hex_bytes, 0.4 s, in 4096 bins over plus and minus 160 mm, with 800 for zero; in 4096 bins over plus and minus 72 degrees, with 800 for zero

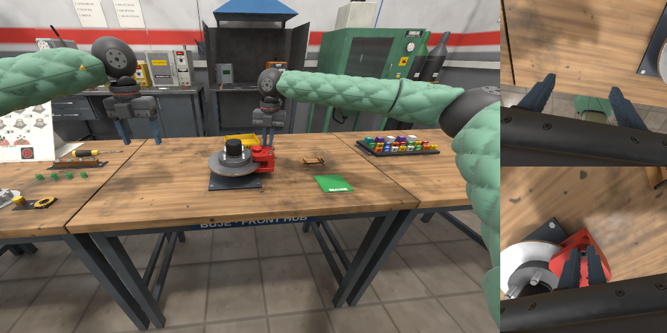R 69 289 645, 0 100 -1, 97 0 -25, 12. L -319 218 502, 0 100 0, 100 0 4, 80. Base. Head -6 31. Camera 410, 0 53 85, 100 0 0

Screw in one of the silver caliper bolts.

7FF800800806804D27FFF80080080080080080044C800800800800800
